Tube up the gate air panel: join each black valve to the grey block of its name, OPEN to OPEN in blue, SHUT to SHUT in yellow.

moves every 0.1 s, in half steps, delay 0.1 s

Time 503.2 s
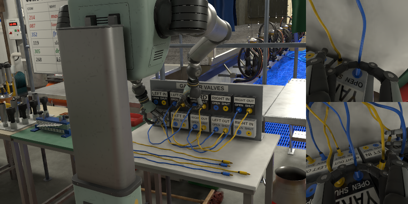C515 R547624661498594533419479555000t500489629i523577645m500506631r477578644e565520574 L494653690534594502416529546000t500513631i523422645m500496633r477422645e441538635

R520492523 L516484524
R514492512 L513488515
R507494502 L508490504
R501496496 L503492495
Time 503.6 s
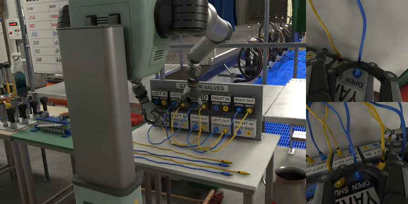C515 R547624661499594534419479555000t500489629i523577645m500506631r477578644e567520574 L494653690534594503416529546000t500513631i523422645m500496633r477422645e438536636

R496496489 L500494487
hold
R499496490t500522482m500467467r500499501
Rt500519485i500498500m500470473r500497502
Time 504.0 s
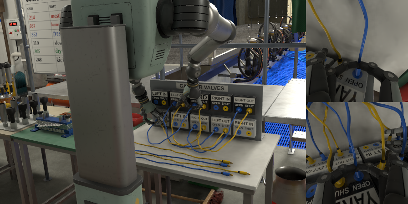C515 R546624660499594534420479556000t500490629i523577645m500506631r477579644e569519573 L494653690534594504416529546000t500513631i523422645m500496633r477422645e434535638

Rt500520484i500499500m500469471r500498501
Rt500521483m500468469 L501494489t500475480m500535462
R497496490t500515488i500508497m500476479r500505498 Lt500481486i500494497m500527473r500493497
R496494489t500501497i500517491m500496493r500514492 L498492488t500495494i500483490m500505490r500486492
